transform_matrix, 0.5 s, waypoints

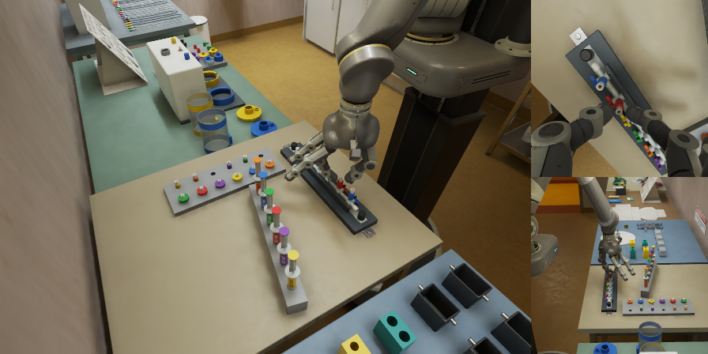R 398 205 90, 0 0 -100, 87 -49 0, 15, tips 0 -20 176, 30 121 160, 0 18 178, -30 120 161. Base. Camera 727 634 599, -22 -68 -70, -94 34 -4
matrix: 0.492 0.871 0.000 0.398 0.871 -0.492 0.004 0.205 0.003 -0.002 -1.000 0.090; gripper: 0.015; thumb: 0.000 -0.020 0.176; index: 0.030 0.121 0.160; middle: 0.000 0.018 0.178; ring: -0.030 0.120 0.161
base: 0.000 0.000 0.000

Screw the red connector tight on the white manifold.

matrix: -0.494 0.869 -0.003 0.398 0.869 0.494 -0.001 0.205 0.001 -0.003 -1.000 0.090; index: 0.030 0.125 0.157; ring: -0.030 0.126 0.156
